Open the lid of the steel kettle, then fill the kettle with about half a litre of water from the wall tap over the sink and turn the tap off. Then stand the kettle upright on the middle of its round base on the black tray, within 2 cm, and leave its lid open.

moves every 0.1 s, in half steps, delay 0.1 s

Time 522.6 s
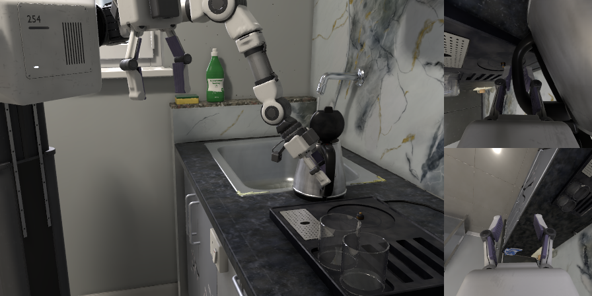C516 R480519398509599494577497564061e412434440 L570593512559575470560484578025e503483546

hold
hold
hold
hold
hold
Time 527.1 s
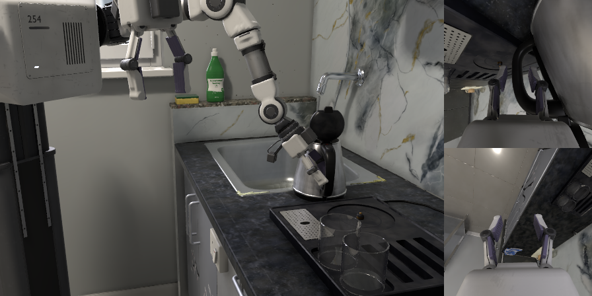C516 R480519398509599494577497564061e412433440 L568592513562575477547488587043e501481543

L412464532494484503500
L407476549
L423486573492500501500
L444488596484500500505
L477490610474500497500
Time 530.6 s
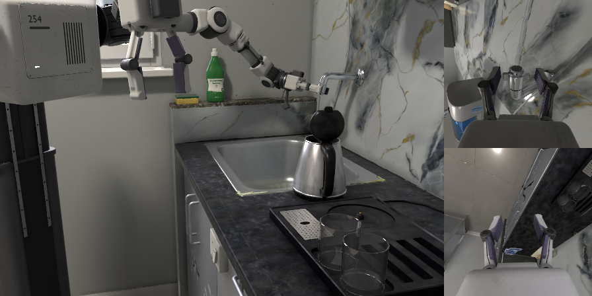C516 R480519398509599493577497564061e412434440 L593554634580517443554519582066e493494641

hold
hold
hold
L498496502
hold
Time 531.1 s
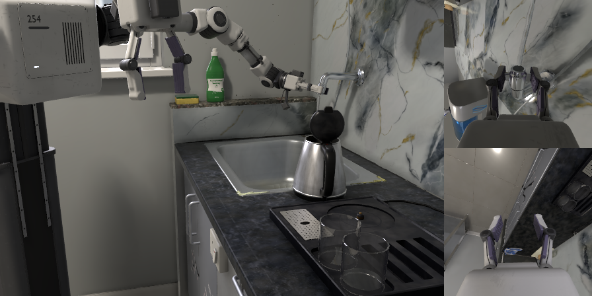C516 R480519398509599494577497564061e412434440 L592554633580517442555519581047e493494641

hold
hold
hold
hold
hold
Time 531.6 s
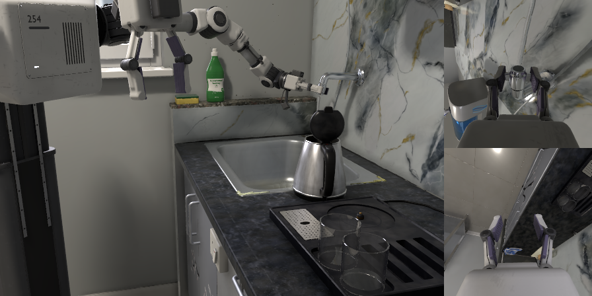C516 R480519398509599493577497564061e413434440 L592554633580517442555519581047e493494641

L500496504502490500500
L499496506504482500500
L499496506506474501500
L501496506508468501500
L501496506508464503500
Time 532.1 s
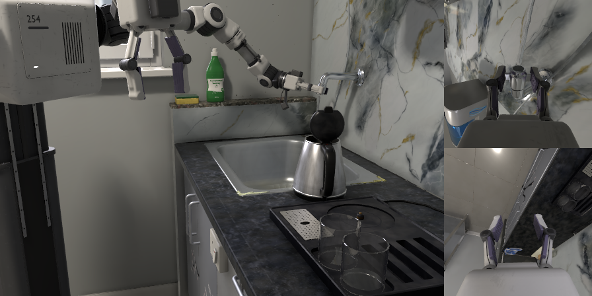C516 R480519398509599494577497564061e413434440 L592554633585518451547517587047e489491645

L499496506508462503500
L499496506508464503500
L500496504508466503500
L500494504508466503500
L500494504508464503500
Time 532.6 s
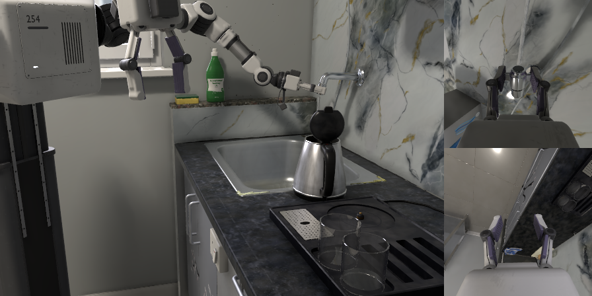C516 R480519398509599494577497564061e413434440 L592554634595523481518510598047e482489653

L502496504508464503500
L501496506508464503500
L501496506508464503500
L501496506508462503500
L501496506508462503500
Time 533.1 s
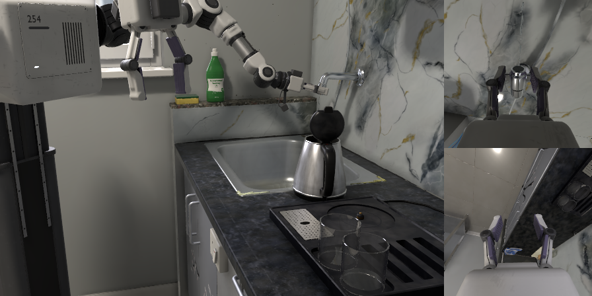C516 R480519398509599494577497564061e413434440 L592554634596525512487503599047e488483646

L501496506508464503500
L499496508508468501500
L497494506506474501500
L495494505504482500500
hold
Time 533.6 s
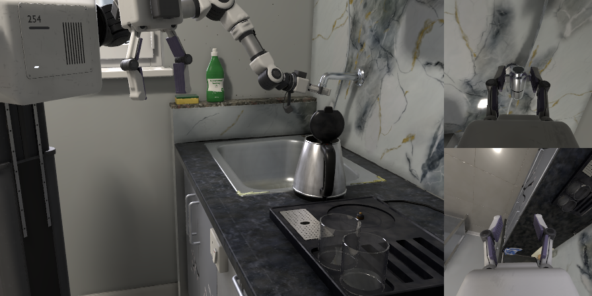C516 R480519398509599493577497564061e412434440 L593554634590525536463496593048e498477630

hold
hold
hold
hold
hold
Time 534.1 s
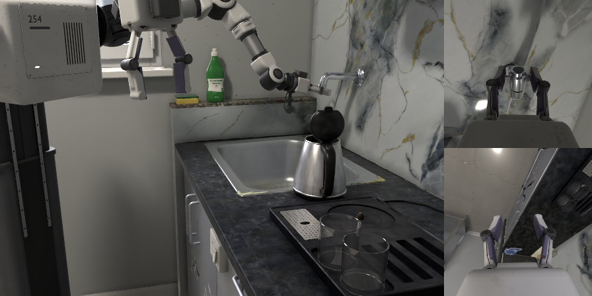C516 R480519398509599493577497564061e412433440 L593554634589525539461496592047e498477629

hold
hold
hold
hold
hold
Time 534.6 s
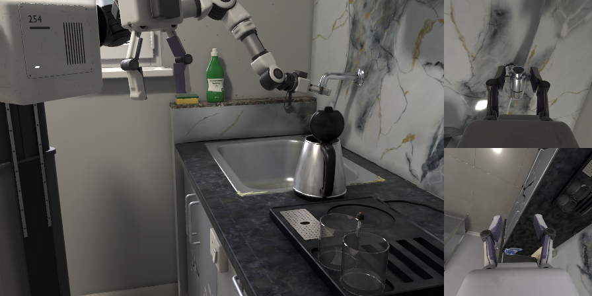C516 R480519398509599493577497564061e412433440 L593554634589525539461496592047e498477629

hold
hold
hold
hold
hold
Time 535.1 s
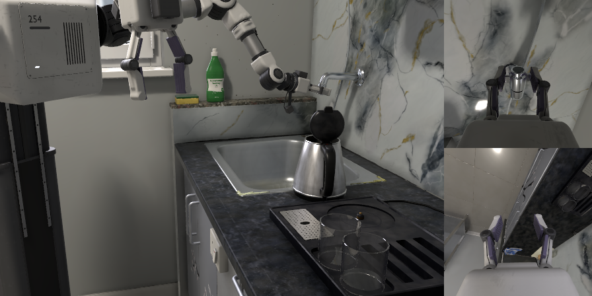C516 R480519398509599493577497564061e412433440 L593554634589525539461496592047e498477629

hold
hold
hold
hold
hold
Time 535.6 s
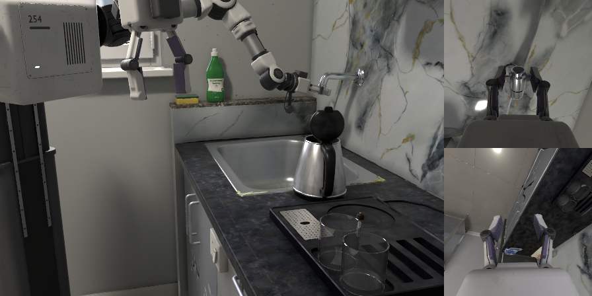C516 R480519398509599493577497564061e412433440 L593554634588526539461496592047e499477629

hold
hold
hold
hold
hold
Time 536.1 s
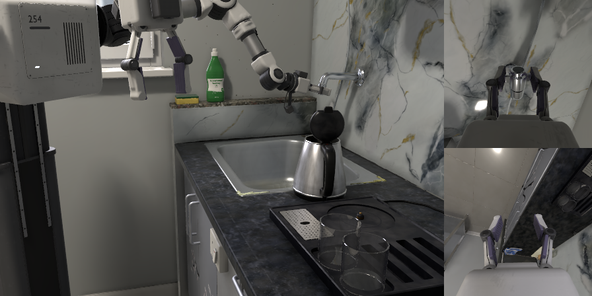C516 R480519398509599493577497564061e412433440 L593554634588525539460496592047e499477628

hold
hold
hold
hold
hold
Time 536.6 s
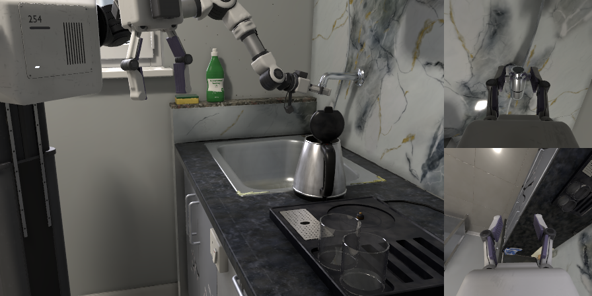C516 R480519398509599493577497564061e412433440 L593554634588525540460496592047e499477628

hold
hold
hold
hold
hold
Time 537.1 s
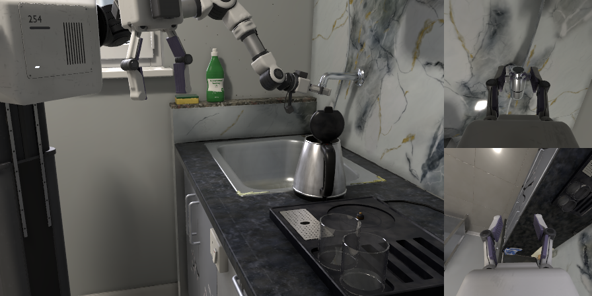C516 R480519398509599493577497564061e412433440 L593554634588525540460496592047e499477628

hold
hold
hold
L496494503500498500525
hold
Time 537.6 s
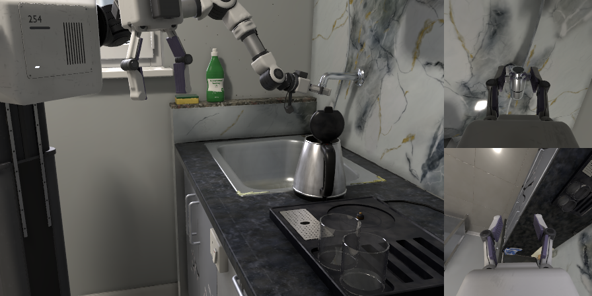C516 R480519398509599493577497564061e412433440 L593554634588525540460496592047e499477628

hold
L496498500
R498500498 L494496497
L483492492502498500500
L468488482502494500500
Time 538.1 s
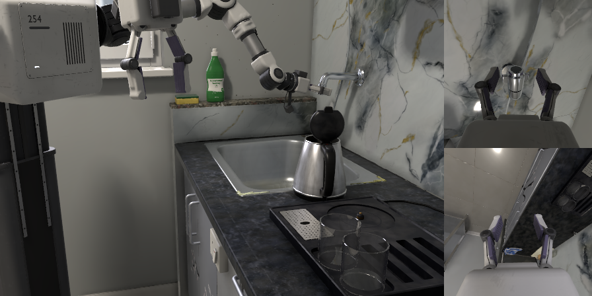C516 R480519398509599493577497564061e413434440 L592554635588525541459496591072e499477628

L452492464500494502500
L440500444499496506497
R494498499 L443514425497502512500
L449528409496508516497
L452534401496512518500
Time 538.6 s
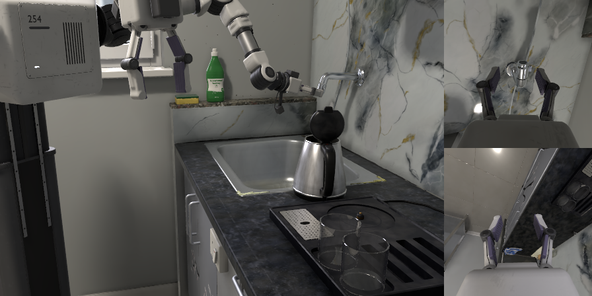C516 R480519399509599493577497564061e413434440 L581554624586529542457494590069e498472627

L450534399496512518500
L450530401496512518500
L446528399498514520495
L446528401498514520500
L446526401500514518500
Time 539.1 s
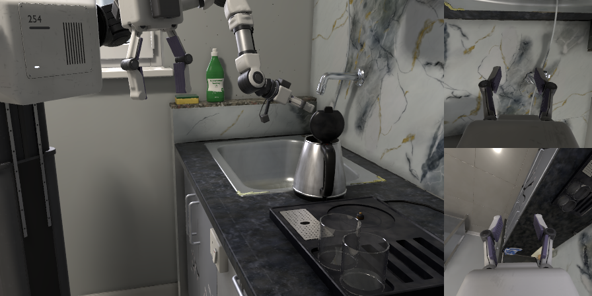C516 R480519398509599493577497564061e412434440 L569562599584543533468491594062e504467608

L444526399502514516500
L446526399502514516496
L448524397502514516500
L452524397502514514500
L456526396503514512500
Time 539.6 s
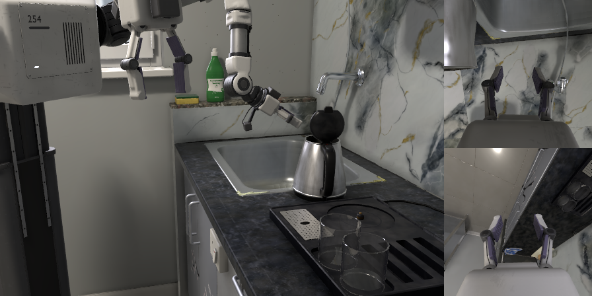C516 R480519398509599493577497564061e412433440 L556569574580555524481486597058e506463579

L461528392503514510496
L469528391501514510500
L475528390501514508500
L485528391497514508497
L495530391495514505495
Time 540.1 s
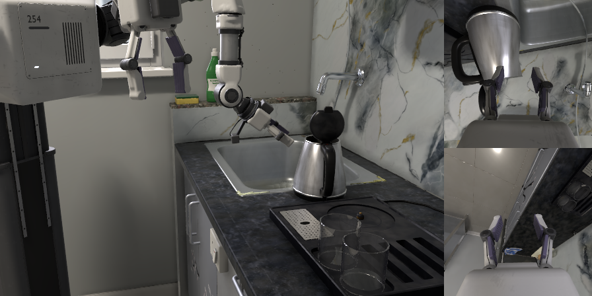C516 R480519398509599493577497564061e412433440 L548577548578561516493482598054e498465546

L507528392493514505500
L521526396491514505500
L540518402490514503500
L557512414488512501497
L558504440490510501500
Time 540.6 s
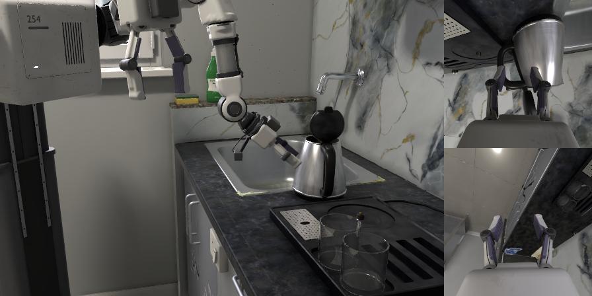C516 R480519398509599493577497564061e412433440 L551584521576564505505487599049e491473529

L548498470492508499500
L529494491
hold
L500496502
hold
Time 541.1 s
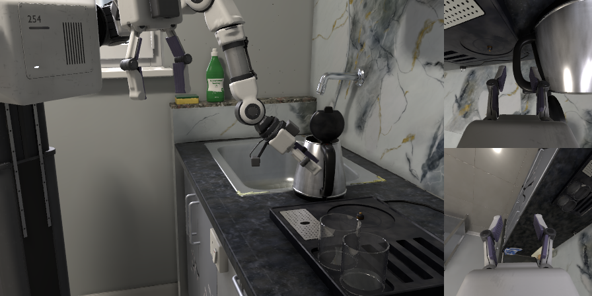C516 R480519398509599493577497564061e412433440 L561585512576564498510492599046e492477530

hold
hold
hold
L500500504
hold
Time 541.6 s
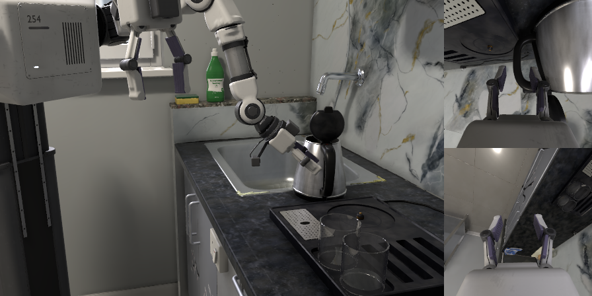C516 R480519398509599494577497564061e412433440 L561584511577564497510492599046e492477530

hold
hold
hold
hold
hold
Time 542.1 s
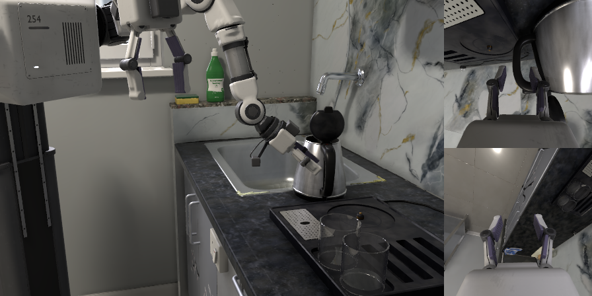C516 R480519398509599494577497564061e412433440 L561585512577564497510492599046e493477530

hold
hold
hold
hold
hold
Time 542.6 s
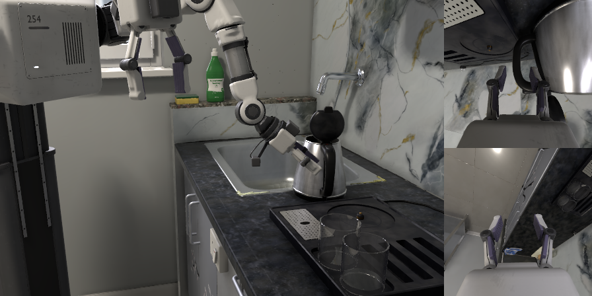C516 R480519398509599494577497564061e412433440 L561585512577564497510492599046e493477530

hold
hold
hold
hold
hold
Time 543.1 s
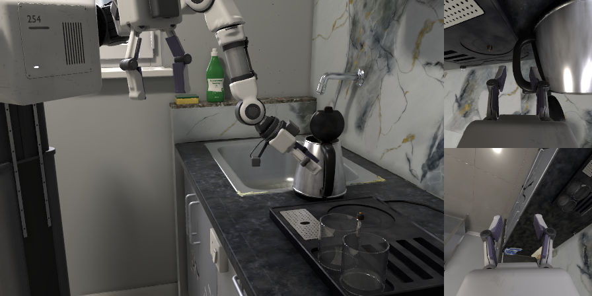C516 R480519398509599494577497564061e412433440 L561585512577564497510492599046e493477530

hold
hold
L500500502
L504504502
L512510501
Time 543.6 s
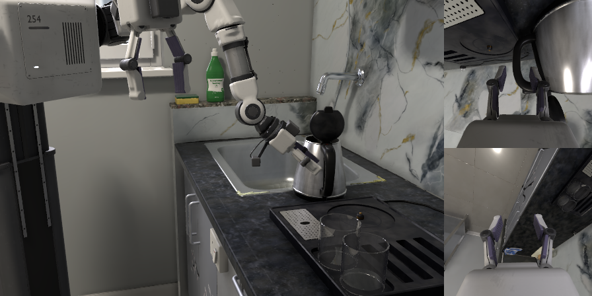C516 R480519398509599494577497564061e412433440 L561585512577564497510492599046e493477530

L522518501
L532526498502500500500
L534528498506504501500
L532524500510510499500
L526518501518516498500
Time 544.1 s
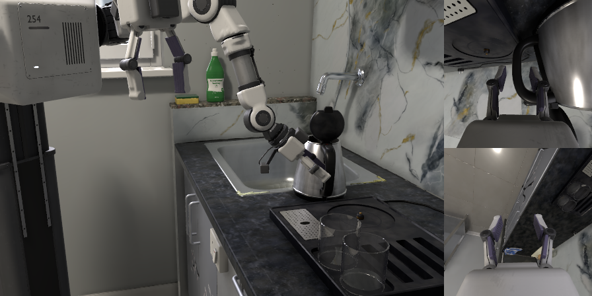C516 R480519398509599494577497564061e412433440 L567590511576565498510491599046e495484532

L520514502522520499497
L514508500522520499500
L510506501518516500500
hold
L500500502
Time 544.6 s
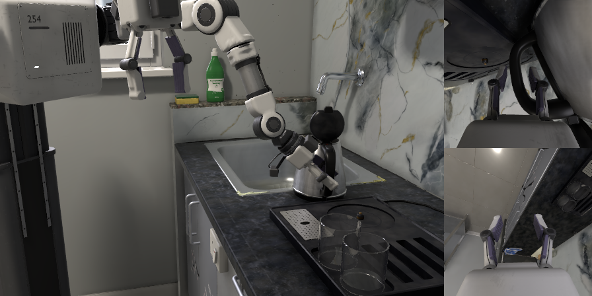C516 R480519398509599494577497564061e412433440 L573594511576564498525474593043e497490534

hold
L498498502500500500481
hold
hold
hold
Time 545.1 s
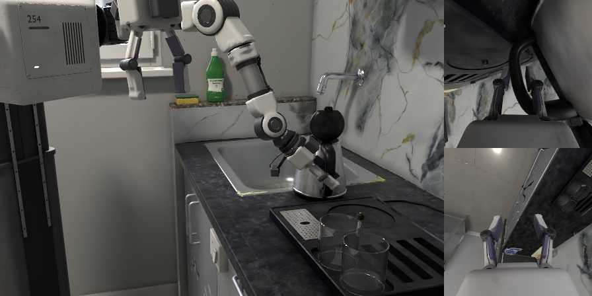C516 R480519398509599494577497564061e412433440 L573594511576565498526473593029e497491534

hold
L496496503504500498493
L496496503504500498504
hold
hold
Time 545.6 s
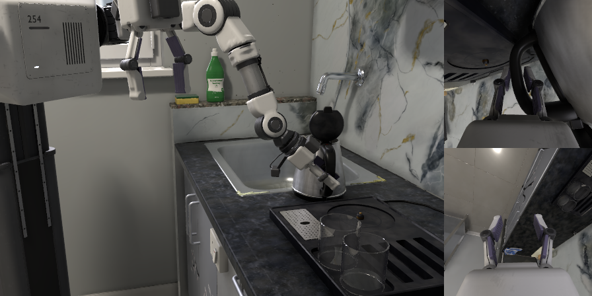C516 R480519398509599494577497564061e412433440 L573594511576565496526475593028e498491534

hold
hold
hold
hold
L493494505
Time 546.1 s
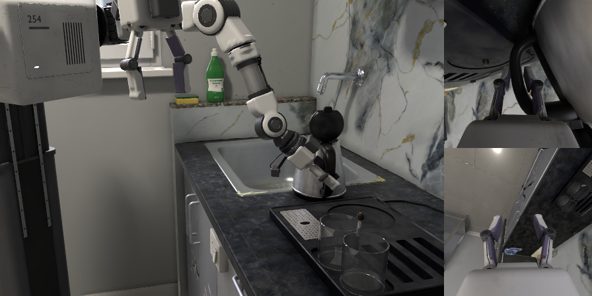C516 R480519398509599494577497564061e412433440 L573594511576565496526475593028e498491534

hold
hold
hold
hold
hold
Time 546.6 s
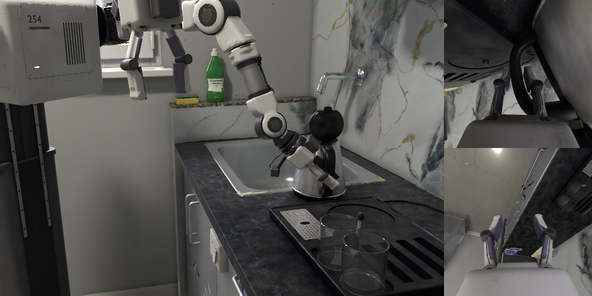C516 R480519398509599494577497564061e412433440 L573594511576565496526475593028e498490534

hold
hold
hold
hold
hold
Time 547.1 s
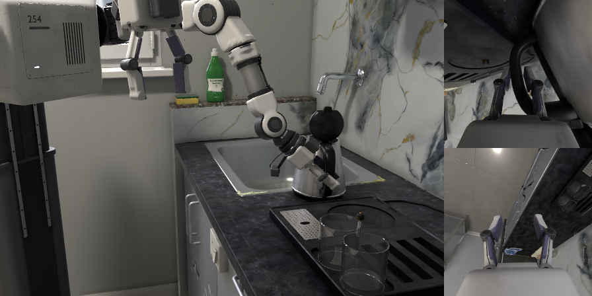C516 R480519398509599494577497564061e412433440 L573594511576565496526475593028e498490534

hold
hold
hold
hold
hold
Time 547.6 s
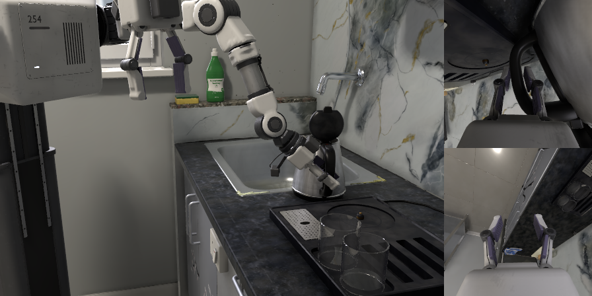C516 R480519398509599494577497564061e412433440 L573594511576565496526475593028e498490534

hold
hold
hold
hold
hold
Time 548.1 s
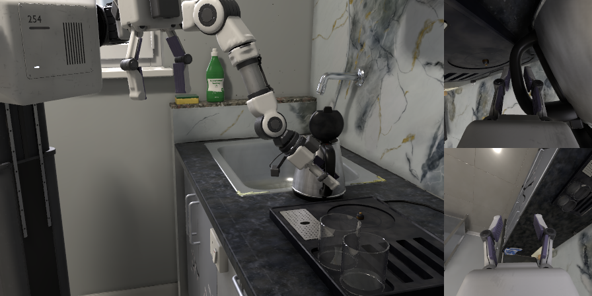C516 R480519398509599494577497564061e412433440 L573594511576565496526475593028e498490534

hold
hold
hold
hold
hold
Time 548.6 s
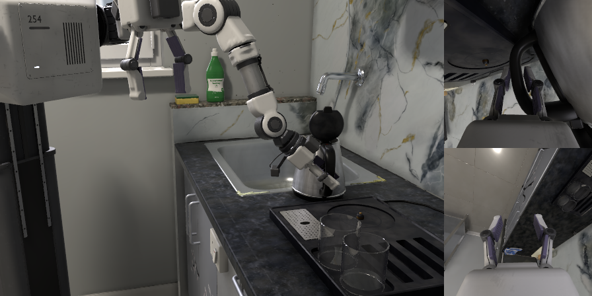C516 R480519398509599494577497564061e412433440 L573594511576565496526475593028e498490534

hold
hold
hold
hold
hold
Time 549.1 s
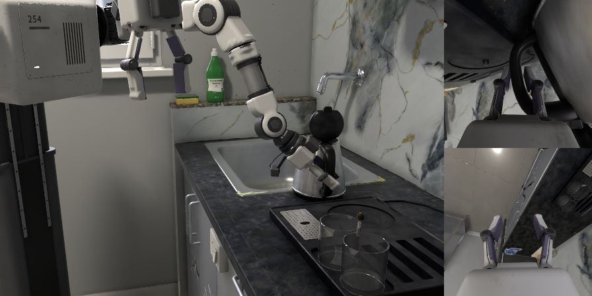C516 R480519398509599494577497564061e412433440 L573594511576565496526475593028e498490534

hold
hold
hold
hold
hold
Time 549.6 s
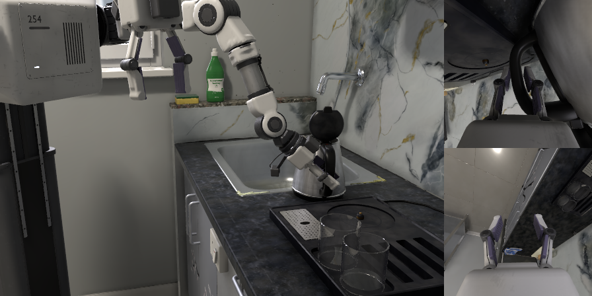C516 R480519398509599494577497564061e412433440 L573594511576565496526475593028e498490534

L495484505
L495472505504498497500
L496454503504496497500
L494440501508496499500
L490432499
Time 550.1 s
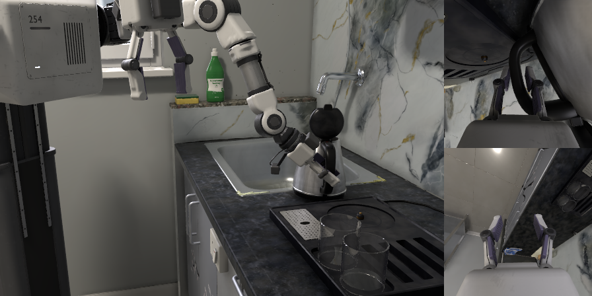C516 R480519398509599493577497564061e412433440 L574591511576565496524477594030e497487534

L489440495508502499500
L487458488506510499500
L486474482508516497500
L485486478508522497500
L485490476508524499500
